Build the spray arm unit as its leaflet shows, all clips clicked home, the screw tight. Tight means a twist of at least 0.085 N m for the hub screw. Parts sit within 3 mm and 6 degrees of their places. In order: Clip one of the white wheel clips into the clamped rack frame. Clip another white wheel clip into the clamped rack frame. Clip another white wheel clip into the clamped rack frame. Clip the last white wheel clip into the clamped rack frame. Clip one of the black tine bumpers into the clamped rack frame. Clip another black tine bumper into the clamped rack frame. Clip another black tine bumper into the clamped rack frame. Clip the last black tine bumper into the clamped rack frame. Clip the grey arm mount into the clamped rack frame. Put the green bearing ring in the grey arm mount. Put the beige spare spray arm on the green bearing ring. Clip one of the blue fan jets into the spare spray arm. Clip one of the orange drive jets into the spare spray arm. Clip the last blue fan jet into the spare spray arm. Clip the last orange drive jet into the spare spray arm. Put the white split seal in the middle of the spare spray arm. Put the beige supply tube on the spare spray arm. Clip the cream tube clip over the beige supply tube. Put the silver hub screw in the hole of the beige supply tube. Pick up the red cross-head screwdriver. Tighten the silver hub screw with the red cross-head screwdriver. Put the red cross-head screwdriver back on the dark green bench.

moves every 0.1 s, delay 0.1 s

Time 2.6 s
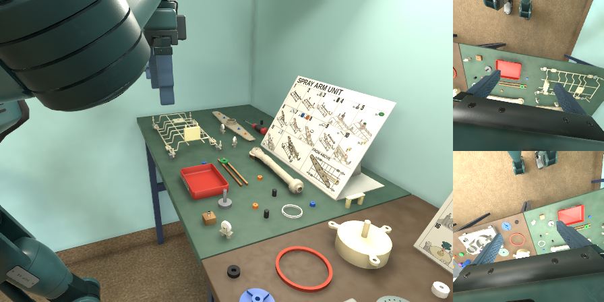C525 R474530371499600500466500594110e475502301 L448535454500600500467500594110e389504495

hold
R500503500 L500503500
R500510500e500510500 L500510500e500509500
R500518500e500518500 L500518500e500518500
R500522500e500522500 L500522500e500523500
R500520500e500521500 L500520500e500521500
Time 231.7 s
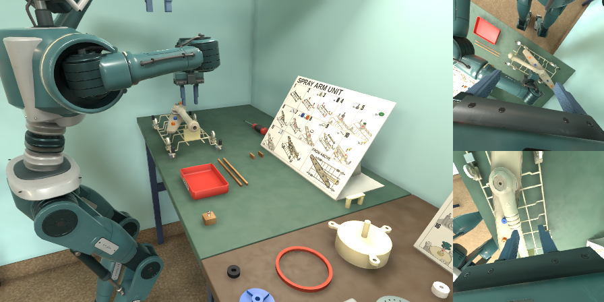C525 R467580533500600498592501540039e487523462 L450495504500600500436500576110e388470536

B510463500
B510464500
B509465499
B509466499
B508469500
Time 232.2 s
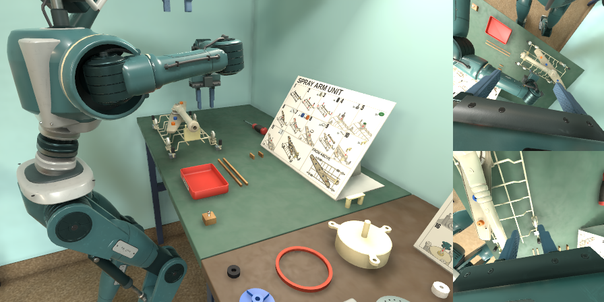C525 R483580521500600498592501540039e504523450 L466495492500600500436500577110e404470524

B508472500
B506477500
B505482500
B503488500
B502493500
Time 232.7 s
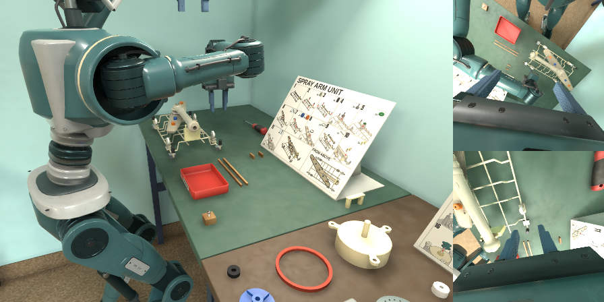C525 R495580513500600498592501539039e515523442 L478495484500600500436500577110e416470516

hold
hold
hold
hold
hold
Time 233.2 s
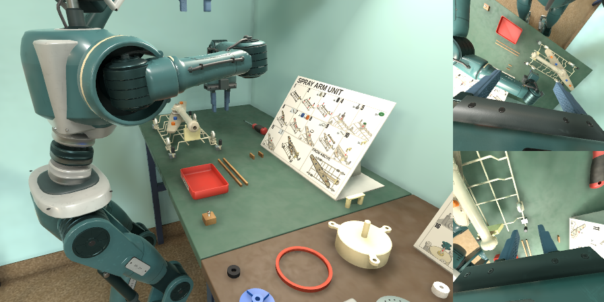C525 R496580512500600498592501539039e517523441 L479495483500600500436500577110e417470515

R500499500
R500498500
R500496500
R501495499500500500531
R504494496
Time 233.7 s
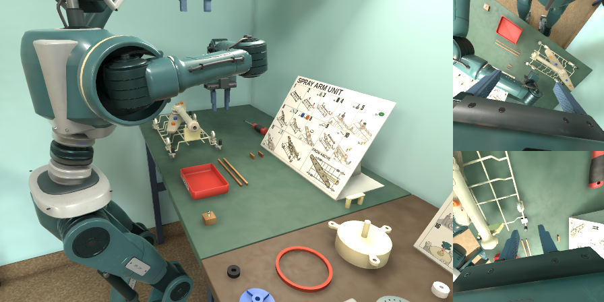C525 R496578512500600498592501539040e517523441 L479495483500600500436500577110e417470515

R509495490501500500500
R519496480502500501500
R529497470503500501500
R535498463503500501500
R537499460503500502500
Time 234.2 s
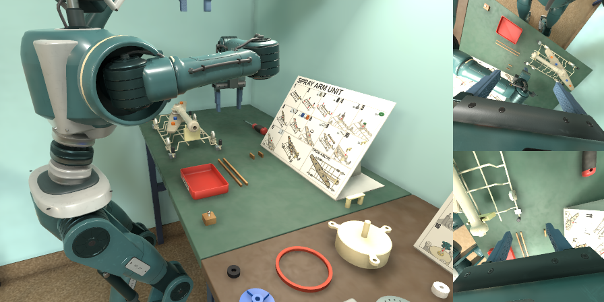C525 R507576500499600502592500540070e525522426 L479495483500600500436500577110e417470515

R538499459503501502500
R538499459503501502500
R538499459503500501500
R538500459503500501500
R538499459503500501500
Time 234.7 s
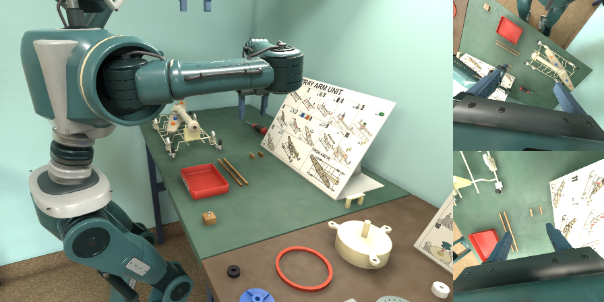C525 R525576480496600508592500539070e530524404 L479495483500600500436500577110e417470515

R539499459503500502500
R538499459e496501460
R538499459502500501500e494499463
R538498460503500501500
R538498459504501501500
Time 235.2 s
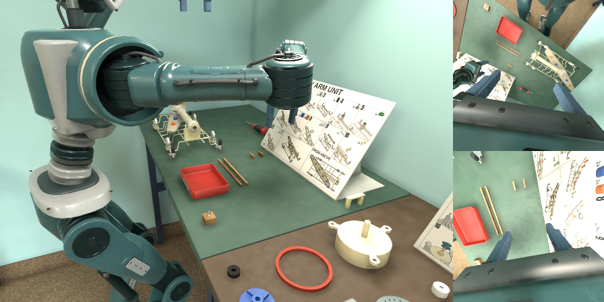C525 R547575456493599514592500539070e528526377 L479495483500600500436500577110e418470515

R537499460503501501500
R538499459503500501500
R538500460503500502500
R538500459503500502500
R538499459503500501500
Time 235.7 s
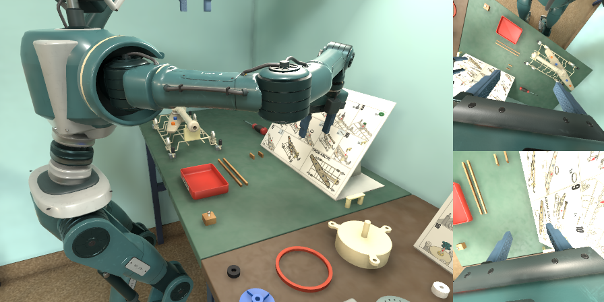C525 R567575435491597521592501539070e525528366 L479495483500600500436500577110e417470515

R537500460503500501500
R535506462503501501500
R531515467502500501500
R524529475501500500500
R517541482501500500500
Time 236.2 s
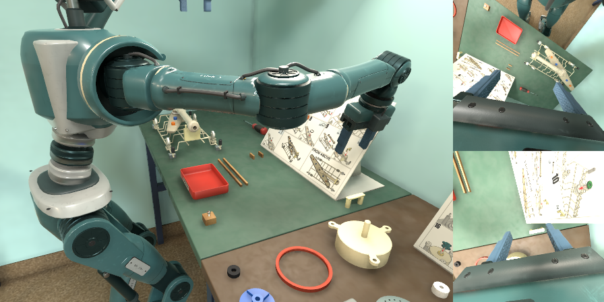C525 R583579418489596526592500539070e524530366 L479495483500600500436500577110e417470515

R512548488e502511506
R509548491501500500500
R506541494
R503531496
R502517498
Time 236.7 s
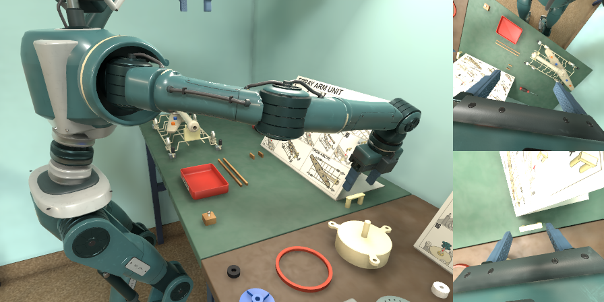C525 R588603412488595527592500539070e526537370 L479495483500600500436500577110e417470515

R501508499
R500503500
hold
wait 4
R500499501
hold
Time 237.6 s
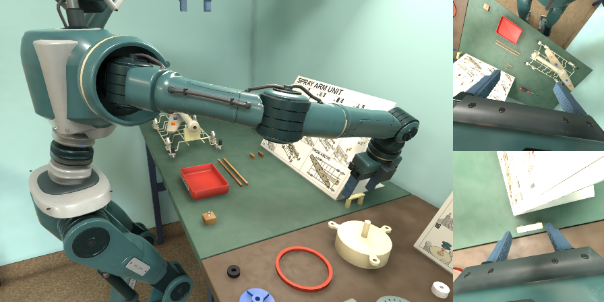C525 R588605411489596527592500538070e526538370 L479495483500600500436500577110e418470515

hold
hold
R499505502
R499510504
R499515505500500501500
R499516505
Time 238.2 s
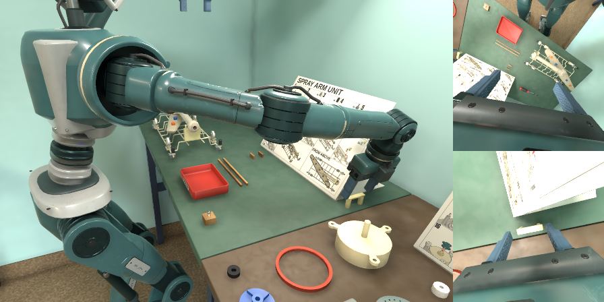C525 R588607413489596527592500538070e526540372 L479495483500600500436500577110e418470515

R499513504
R499507503
R500503501
hold
hold
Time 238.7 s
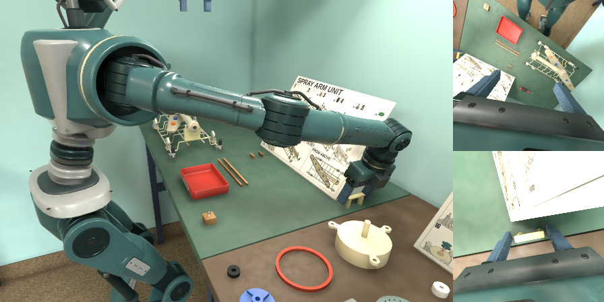C525 R588612414488595527592501538070e526541373 L479495483500600500436500577110e417470515

R500500500500501500460
R500500500500501500460
R500500500500500500460
R500500500500500500460
R500500500500500500490
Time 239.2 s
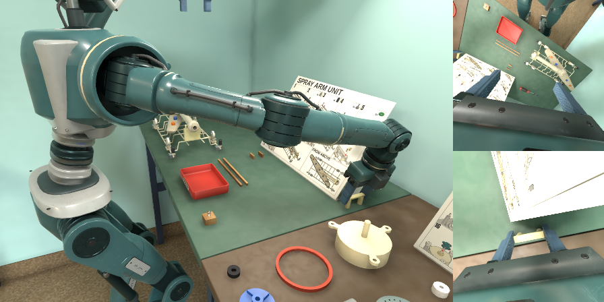C525 R588612414488595527593500538056e526541373 L479495483500600500436500577110e418470515

R500500500500500500490
R500500499500500500490
hold
R500500500
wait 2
R500496500
R500491500
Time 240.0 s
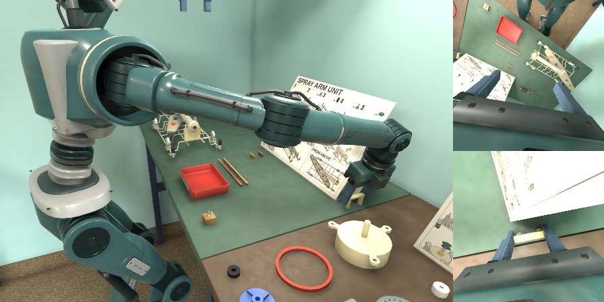C525 R588612414488595527593500538056e526541373 L479495483500600500436500577110e418470515

R500484500
R501479500
R502475496
R504474490
R508476481
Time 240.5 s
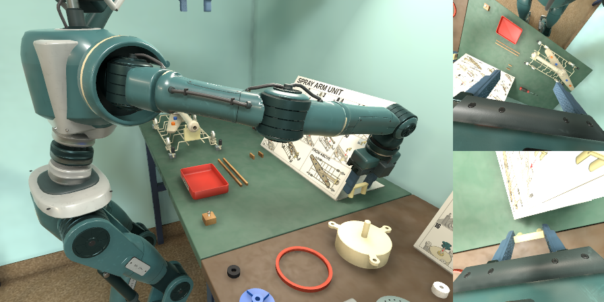C525 R588602413488595527593500538056e526538371 L479495483500600500436500577110e418470515

R511479475
R510487477
R507496483
R504502492
R501504498
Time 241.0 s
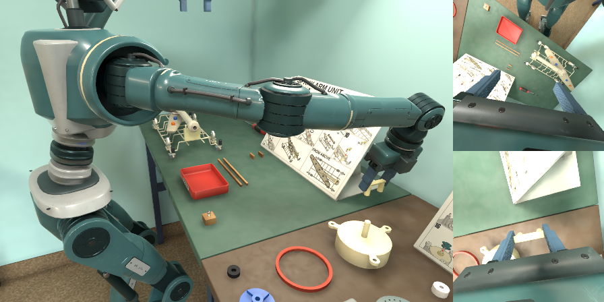C525 R593595403488595528593500538056e526536371 L479495483500600500436500577110e418470515

hold
hold
hold
B496501500
B486505500
R499500499500500499500 B471510500
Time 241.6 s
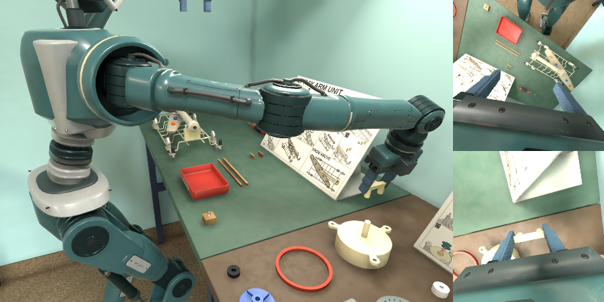C525 R591597402488595527593501538056e524536370 L478496483499600500436500577110e415470514

R498498499 B457514500
B448516500
B445517500
B447517500
B453515500
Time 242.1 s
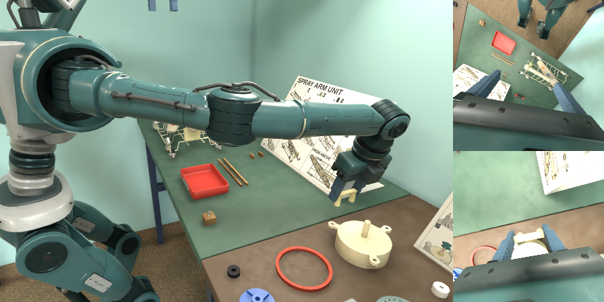C525 R568596393489596527593500538056e504536362 L455495473500600500436500577110e396470506

B466511500
B481506500
hold
hold
hold
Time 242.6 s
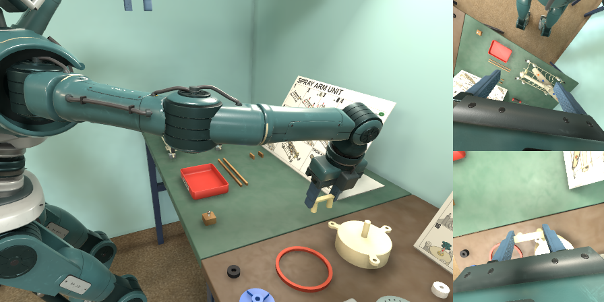C525 R556596388489596528593500538056e489536355 L442495468500600500436500577110e380470500

hold
hold
hold
hold
R500499500
R500498500
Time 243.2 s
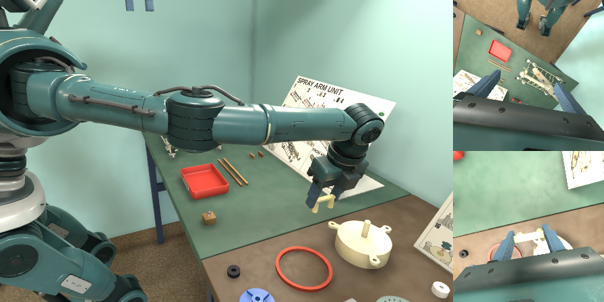C525 R556596388489596527593500538056e490536356 L443495468500600500436500577110e381470500

R500496500
R499495501
R496493504
R492493510
R485492520
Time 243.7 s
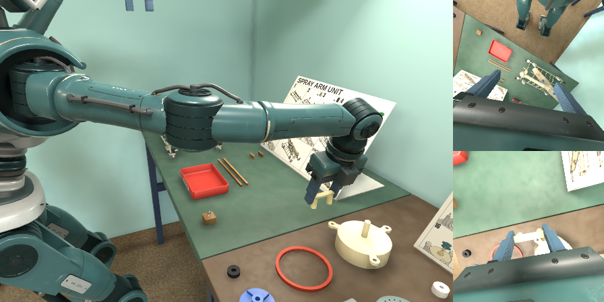C525 R554593390489596527593500538056e489535353 L443495468500600500436500577110e381470500

R477492531
R470491539
R467492542
R467492542
R466492543
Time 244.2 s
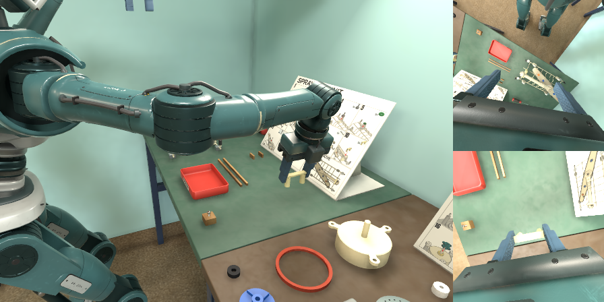C525 R539589409489596527593500538056e487533348 L443495468500600500436500577110e381470500

R466491544
R467491543
R467492543e505495511
R466492544
R466492543
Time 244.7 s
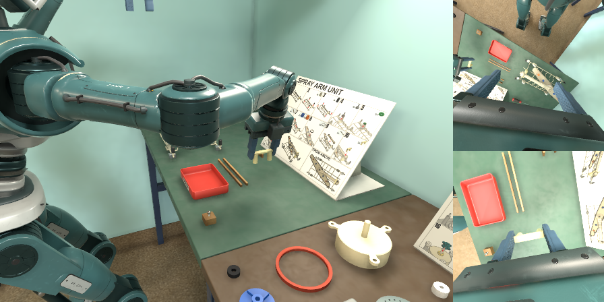C525 R522585432489596527593500538056e489532354 L443495468500600500436500577110e381469500

R466492544
R466491543
R466491543501499500500
R466492544
R466492543e507495534
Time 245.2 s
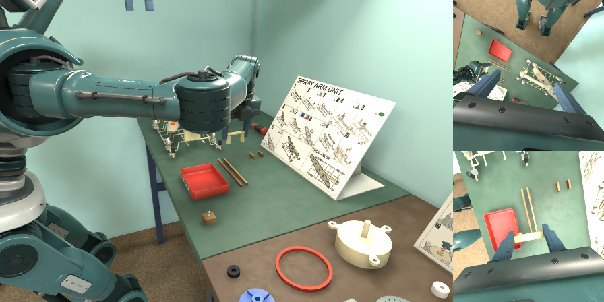C525 R504580455489596527592500539056e493531368 L443495468500600500436500577110e381470500

R466492543e504493535
R466492543
R467492543
R466491544
R466492542
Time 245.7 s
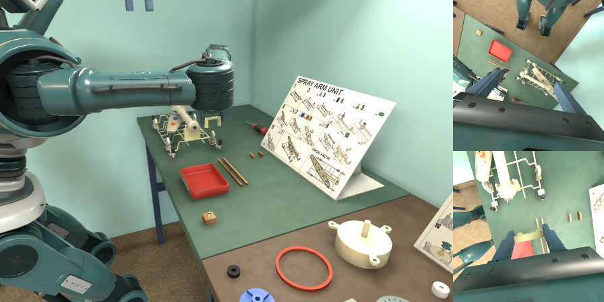C525 R488577476489596527592500539056e494529384 L443495468500600500436500577110e381470500

R466494542
R468498541
R470502537
R477507527
R485509517
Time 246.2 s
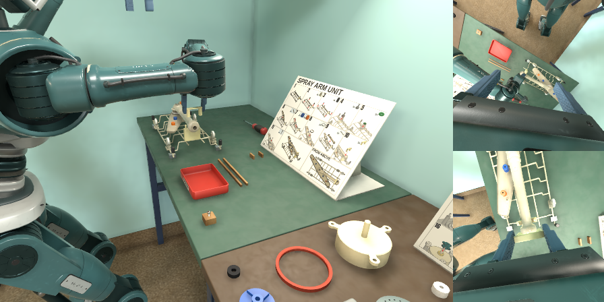C525 R471575497489596527592500539056e490527407 L443495468500600500436500577110e381470500

R494508508
R498506503
hold
hold
hold
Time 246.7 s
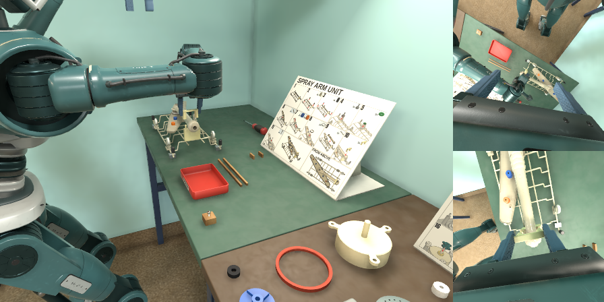C525 R469579500489596527592500539056e488529412 L443495468500600500436500577110e381470500

hold
hold
R502500500
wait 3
R500501499
R500503499
R500505500
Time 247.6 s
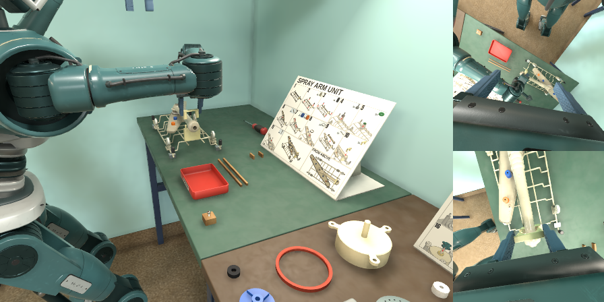C525 R469579500489596527592500539056e488529411 L443495468500600500436500577110e381470500

R500506500
R500507500
R500507500
R500506500
R500506500
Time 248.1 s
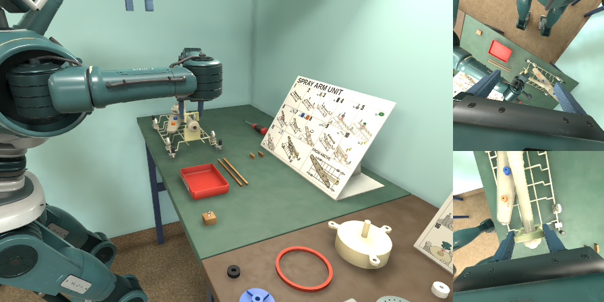C525 R469582500489596527592500539056e489531411 L443495468500600500436500577110e381470500

R500506500
R500505500
R500505500e500499500
R500506500
R500506500
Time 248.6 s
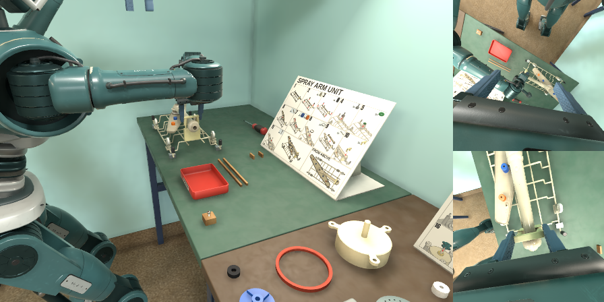C525 R469585500489596527592500539056e489531411 L443495468500600500436500577110e381469500

R500507500
R500506500
R500506500
R500504499
R500504499
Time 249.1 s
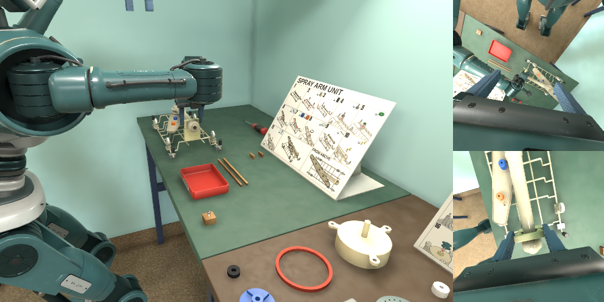C525 R469588500489596527592500539056e488533411 L443495468500600500436500577110e381469500

R500503499
hold
hold
R500502499500500500514
R500502499500500500511
hold
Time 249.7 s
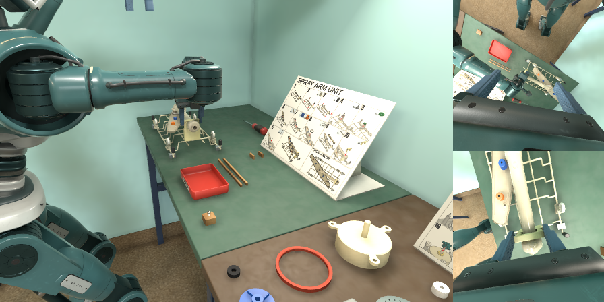C525 R469588500488596527592501539061e488533411 L443495468500600500436500577110e381469500

R500499500
R500496500
R500493500
R500488500
R500484499500500500460
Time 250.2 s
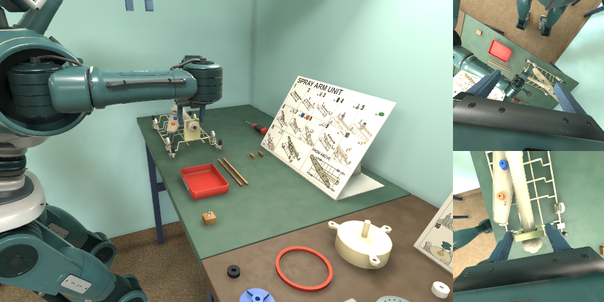C525 R469586499488596527592500539067e489532411 L443495468500600500436500577110e381469500

R501482495500500500460
R502483488499500499460
R506489474498500499465
R509495462497500499500
R511502452496500499500
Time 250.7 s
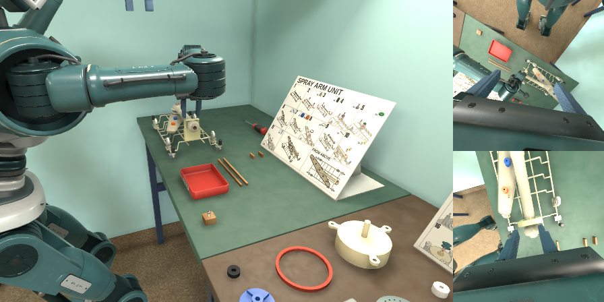C525 R471579489490596525592500538030e492528402 L443495468500600500436500577110e381469500

R511508449496500498500
R511513447495500498500
R511515446495500498500
R512515446495500499500e501502452
R512515446496500499500e497501452
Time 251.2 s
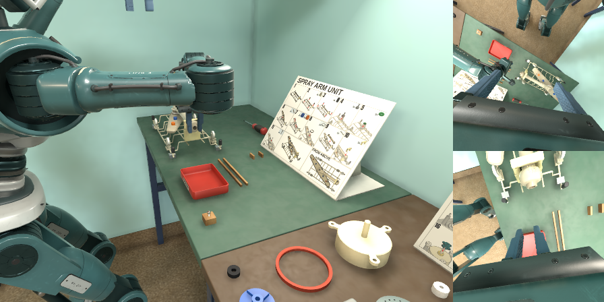C525 R476584464493598519592499538022e494529384 L443495468500600500436500577110e381469500

R512515447496500498500
R511515446495500498500
R511514447495500499500
R512515447495500499500
R512515447495500498500
